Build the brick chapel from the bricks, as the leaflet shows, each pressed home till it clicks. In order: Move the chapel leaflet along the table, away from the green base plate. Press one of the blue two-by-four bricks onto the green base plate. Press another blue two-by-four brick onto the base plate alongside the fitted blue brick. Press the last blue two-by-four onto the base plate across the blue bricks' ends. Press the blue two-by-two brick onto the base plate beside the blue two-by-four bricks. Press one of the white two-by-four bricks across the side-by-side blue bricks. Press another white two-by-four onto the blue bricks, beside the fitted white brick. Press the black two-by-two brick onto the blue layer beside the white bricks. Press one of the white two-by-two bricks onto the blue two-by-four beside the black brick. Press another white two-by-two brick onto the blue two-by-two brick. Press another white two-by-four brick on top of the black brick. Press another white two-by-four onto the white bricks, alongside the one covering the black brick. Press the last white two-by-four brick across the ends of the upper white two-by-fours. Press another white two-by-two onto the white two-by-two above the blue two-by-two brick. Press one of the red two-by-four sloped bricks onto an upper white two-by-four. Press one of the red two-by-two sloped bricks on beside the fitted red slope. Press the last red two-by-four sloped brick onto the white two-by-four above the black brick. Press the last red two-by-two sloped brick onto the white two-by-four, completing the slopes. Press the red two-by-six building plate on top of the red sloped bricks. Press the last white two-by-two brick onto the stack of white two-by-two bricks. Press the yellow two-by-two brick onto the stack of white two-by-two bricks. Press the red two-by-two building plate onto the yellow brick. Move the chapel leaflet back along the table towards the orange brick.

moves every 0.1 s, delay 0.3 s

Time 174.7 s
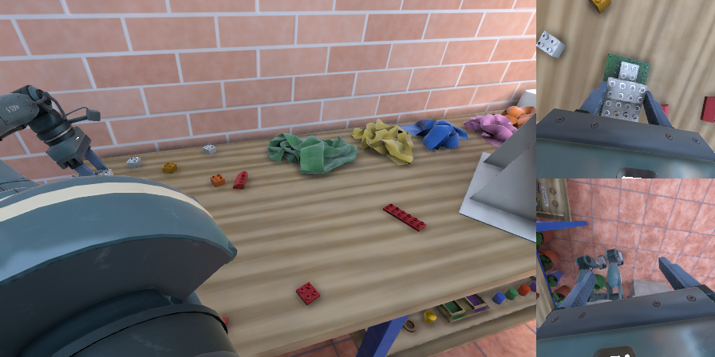C534 R605551211500600500559500419110e600527143 L394604390532594510533499406062e403542316 E554534

L501515501
L500509500498500501500
L500503500
L500501500498500500500
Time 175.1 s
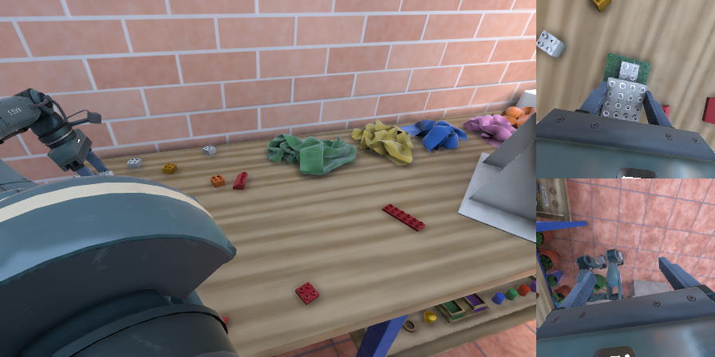C534 R605552211500600500559500419110e599527143 L394604391532594510533499406062e403542317 E554534

hold
hold
L500502500499500500510
L500502500499500500509
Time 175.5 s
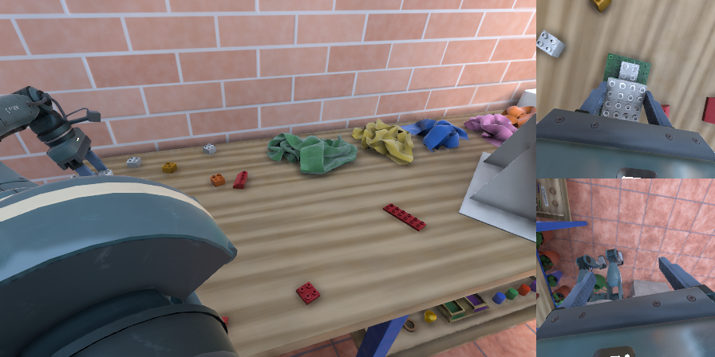C534 R605551211500600500559500419110e600527143 L394604390532594510533498406062e404542315 E554534

L500501500
hold
L500497500
L500488500500499500500
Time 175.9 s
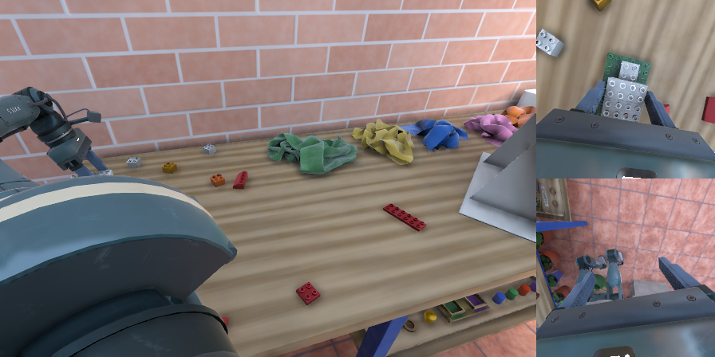C534 R605551211500600500559500419110e600527142 L394605390532594509533498406072e404542316 E554534

L501478502501496499476
L501478508501490498500
L501485515502485497500
L501493522502483496500
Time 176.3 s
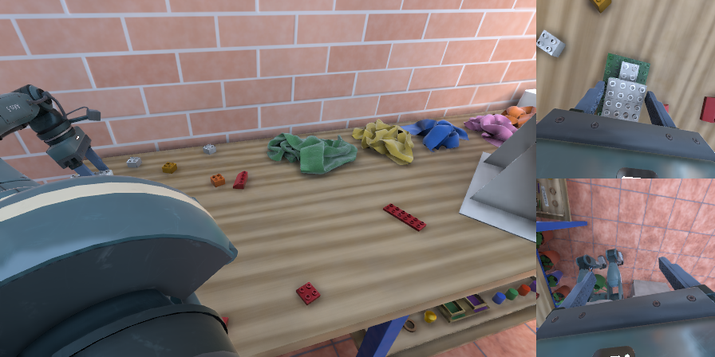C534 R605551211500600500559500419110e600527142 L394602390532594509534497406071e404541316 E554534

L500497524502483497500
L501501525503483497500
L500503524503482497500
L500504524503482497500e504509508
